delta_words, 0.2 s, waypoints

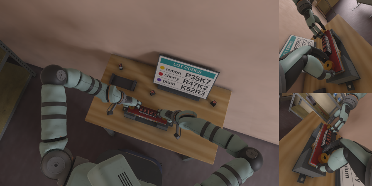R 110 1298 263, 1 100 0, -82 1 58, 33, tips 13 16 104, 20 62 105, 5 62 105. L -54 1295 323, -1 100 0, -100 -1 0, 33, tips 13 -16 105, 20 -62 105, 5 -62 105. Base. Camera 2256, -1 96 29, 100 1 0

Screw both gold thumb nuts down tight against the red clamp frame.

R up 1 away 3 ccw 22 open 1t500500500i500499500m500499500 L away 1 ccw 21t500501500i500500500m500499501 B500500500
